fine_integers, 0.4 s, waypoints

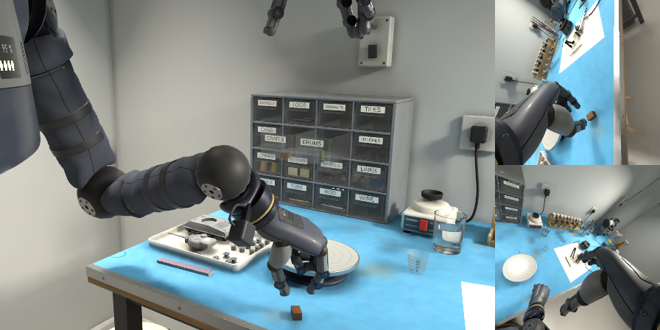R 477 87 426, 0 0 -100, 100 0 0, 96, tips 15 -12 123, 21 106 124, 4 106 125, -13 107 122, -28 104 102. L 469 90 50, 8 26 -96, -99 14 -4, 13, tips 15 -27 125, 15 -66 125, 6 -44 74, -10 -40 66, -21 -40 59. Camera 267 -512 376, 19 96 -21, 98 -20 1
47667,8686,42582,-22222,-22200,3,9600,1492,-1201,12307,2112,10562,12425,393,10631,12533,-1256,10666,12163,-2816,10434,10224,46902,8985,5029,-19039,21903,2087,1310,1479,-2685,12452,1490,-6609,12508,630,-4380,7397,-985,-4013,6603,-2146,-3951,5901

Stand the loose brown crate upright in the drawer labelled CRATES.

47660,8707,42583,-22224,-22198,-1,9600,1492,-1200,12307,2112,10562,12425,393,10631,12533,-1256,10666,12164,-2816,10434,10224,46792,9258,2626,-19018,21859,1985,1317,1493,-2679,12450,1461,-6638,12506,621,-4374,7400,-992,-4044,6519,-2084,-3954,5846
